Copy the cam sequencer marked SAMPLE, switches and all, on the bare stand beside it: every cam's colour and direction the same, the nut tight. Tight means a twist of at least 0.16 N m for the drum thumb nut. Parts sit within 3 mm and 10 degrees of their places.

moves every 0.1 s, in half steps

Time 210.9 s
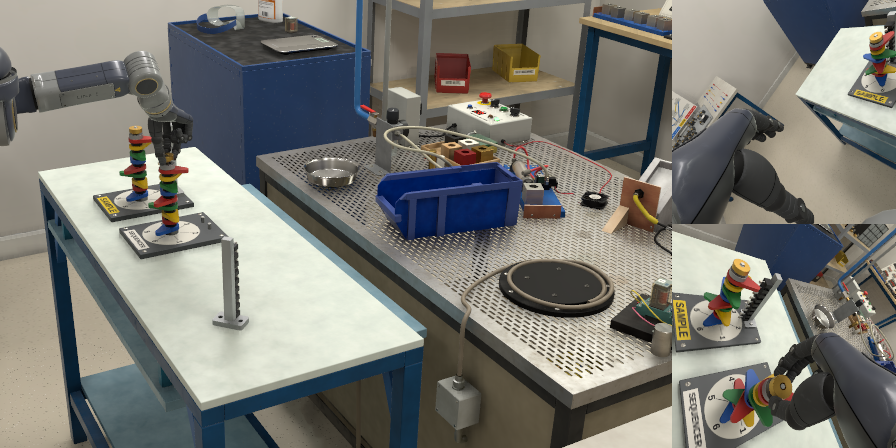C524 R411674717499600500536501593022t515529624i524565625m506565625r491540562l480539556e335631667 L316637700500600500504500400096t515512623i521394624m504394625r487393622l472396602e239595665

R499498498501594498500l500500497e429496470
R499496498499588498500r500500497
R498496499499584498500
R498498499501582498500t502519494r499500497l500501498
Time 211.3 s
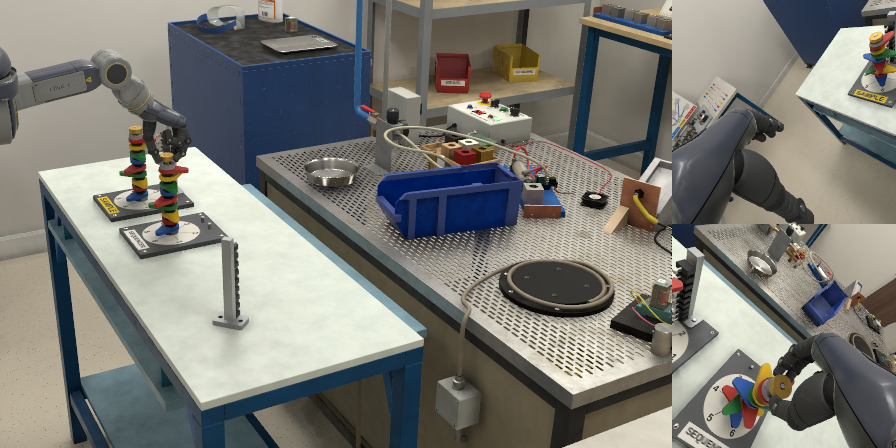C524 R411674717500600500586500551021t515529624i525565625m506565625r491540559l479539554e324632662 L316637700500600500504500400096t515512623i521394624m504394625r487393622l472396602e239595665

R499496498500582500500e504512499
R499496498500588500500
R499498498500594500500t503520494r500501499l500501499
R499498498500598500500e558490530
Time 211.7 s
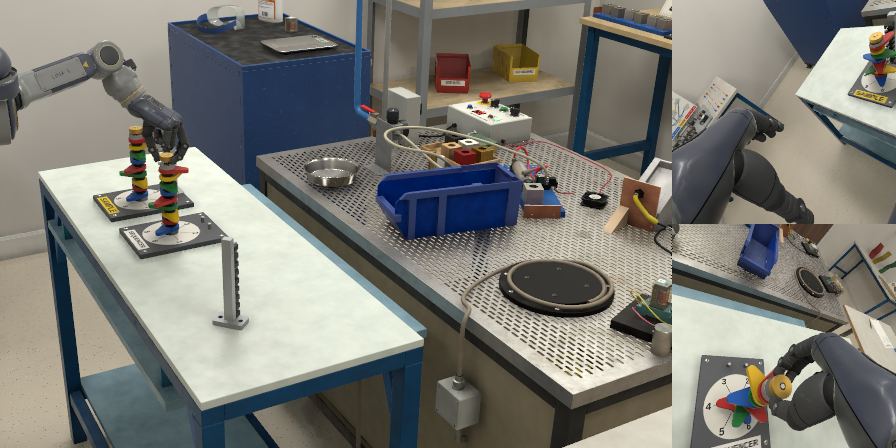C524 R411674717500600500599500487021t515529624i525565625m506565625r490540557l478540552e327634663 L316637700500600500504500400096t515512623i521394624m504394625r487393622l472396602e239595665

R499498498500602500500
R499498498500602500500i497490497r500501499l500501499e594454542
R499498498502600501500
R499496496502570501500
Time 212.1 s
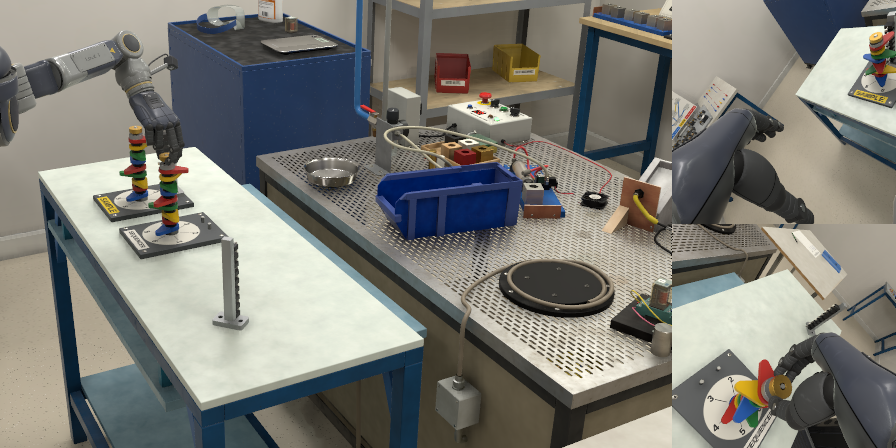C524 R411674717500600500564500424022t515528624i523565625m506565625r490541557l478541551e346627671 L316637700500600500504500400096t515512623i521394624m504394625r487393622l472396602e239595665

R499496496499530502500r500502499
hold
Rt503520494i499491497m500490496
Rt502514496i499494498m500493497
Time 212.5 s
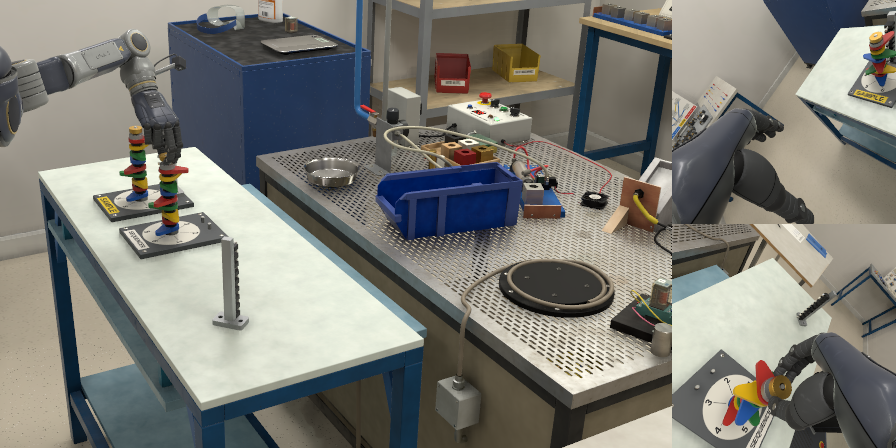C524 R411674717500600500559500419022t515528624i524565625m506565625r490543556l478541551e352625673 L316637700500600500504500400096t515512623i521394624m504394625r487393622l472396602e239595665

hold
hold
R497496495
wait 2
R498496493501502498500t501509498i499496499m500495498
Rt500502500i500499500m500499500
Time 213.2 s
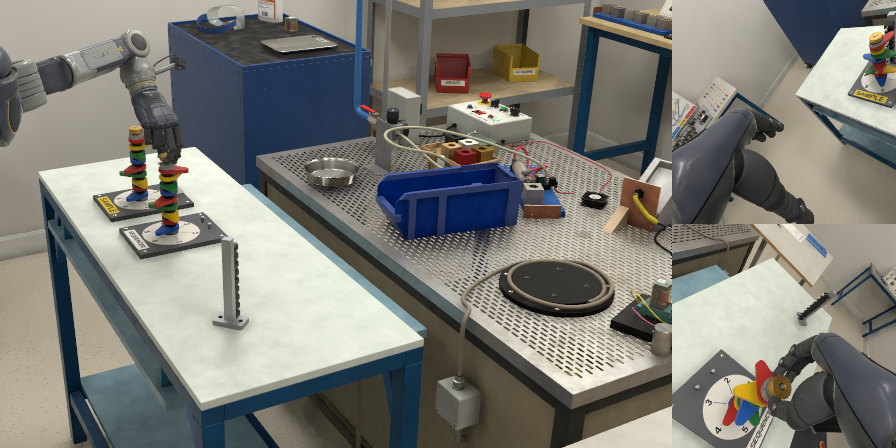C524 R411674717500600500559500419023t515527624i523565625m506565625r490543556l478541551e351625672 L316637700500600500504500400096t515512623i521394624m504394625r487393622l472396602e239595665

R497498495500480500500t500499500i500501500m500501500
R497498495500452500500t500498500i500503500m500503500e443518488
R497498497500424500500t500498500i500504500m500504500
R497498497500404500500t499496500i500505500m500506500r500499501l500500501e406530466
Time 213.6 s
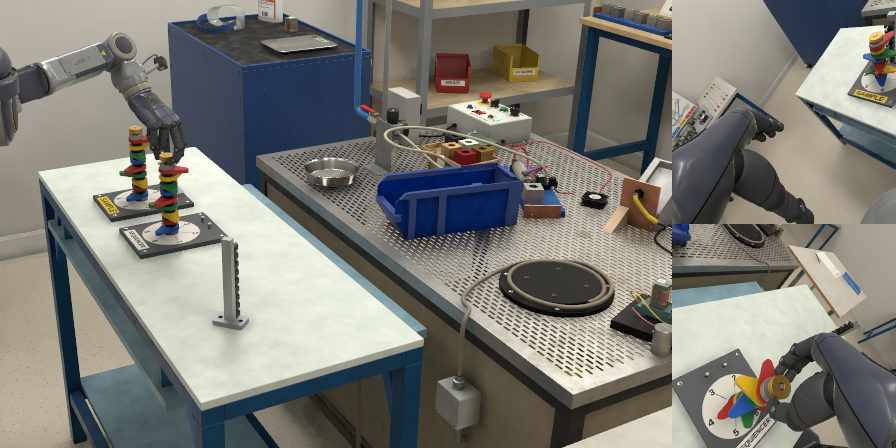C524 R411674717499600500587501451029t516524624i524569625m506568625r490543556l478541551e340629669 L316637700500600500504500400096t515512623i521394624m504394625r487393622l472396602e239595665

R499498498501396498500r500498504l500500503
R499498498501396498500l500499503e430510466
R501498498501404498500i500501500r500499507l501498506
R501498498501412498500r500499505l500499503
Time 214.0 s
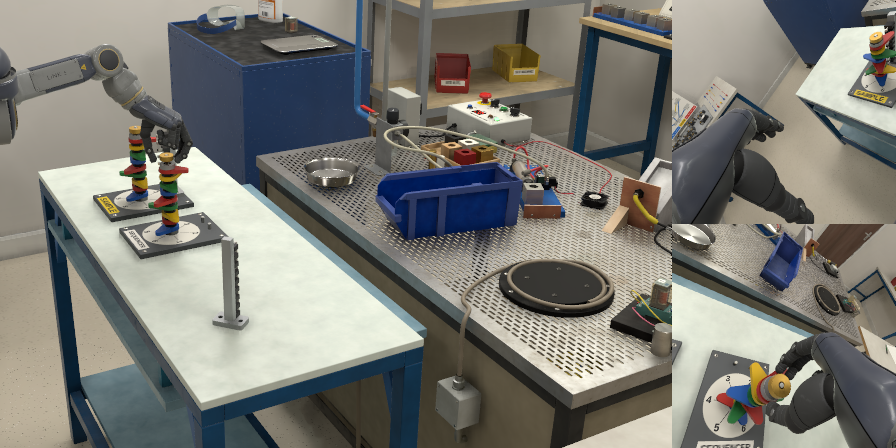C524 R411674716499600499597501523036t515521625i524572625m506572625r490541562l478540556e324631662 L316637699500600500504500400096t515512623i521394624m504394625r487393622l472396602e239595665

R499498498500416500500i500501500r500499504l500500503
R499498498500418500500r500500502l500500502
R501500498500418500500r500500502
R501500496500414500500
